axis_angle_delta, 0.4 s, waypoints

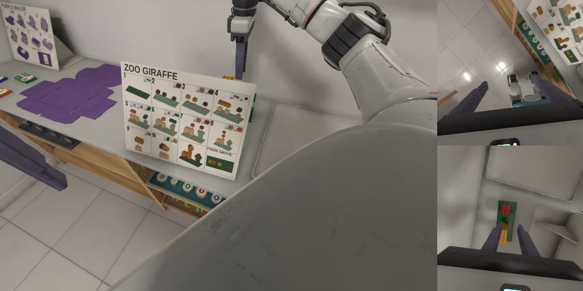R 535 -449 204, -2 -3 -100, -60 80 -1, 42. L 346 139 295, 0 0 -100, 0 -100 0, 128. Base. Head -37 52. Camera 130 -45 500, 49 -37 -78, -60 -80 0

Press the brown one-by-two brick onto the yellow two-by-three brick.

right position: -14.6 -3.6 -3.1; rotation: -0.48 0.76 -0.44 6.2
left position: 0.0 0.0 0.0; rotation: 0.74 -0.67 0.08 0.1
head: 0.1 0.0
